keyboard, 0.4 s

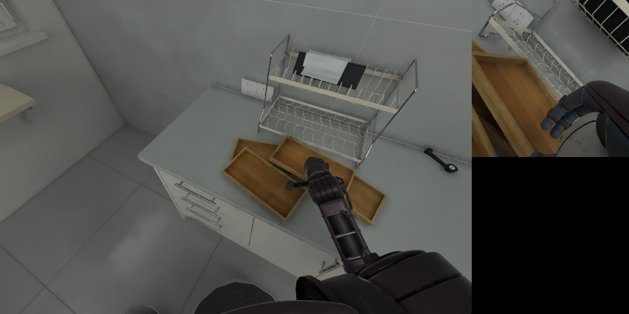R 236 561 367, 9 96 28, 24 -29 93, 24, tips 13 21 104, 18 58 105, 3 58 105, -10 58 102, -23 60 92. Base. Head -16 52. Camera 1438, 0 79 61, 100 0 0

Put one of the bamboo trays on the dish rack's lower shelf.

> d2 f15 w3
